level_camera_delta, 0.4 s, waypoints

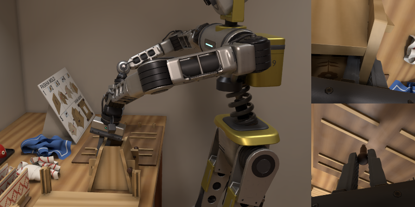R -167 524 1708, -10 92 -38, 82 29 49, 16. L -186 539 1270, -26 96 3, -96 -27 7, 11. Base. Camera 1388, 0 27 96, 100 0 0

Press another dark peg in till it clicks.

R479502384451489514484 L500502500500500500489 B500500500
